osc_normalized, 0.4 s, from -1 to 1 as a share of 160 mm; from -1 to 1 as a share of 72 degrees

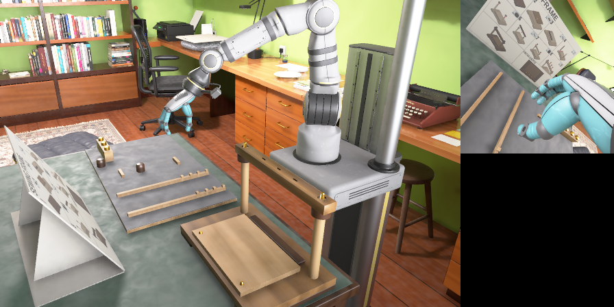R 463 -150 227, -2 -9 -100, 98 -18 -1, 45, tips 12 10 105, 21 67 106, 6 68 105. Base. Camera 827 815 620, -44 -79 -42, -87 49 0

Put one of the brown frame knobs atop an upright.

[0.074, -0.242, -0.081, 0.013, 0.003, -0.021, -0.11, 0.000, 0.000, 0.000, 0.000, 0.000, 0.000, 0.000, 0.000, 0.000, 0.000, 0.000, 0.000]
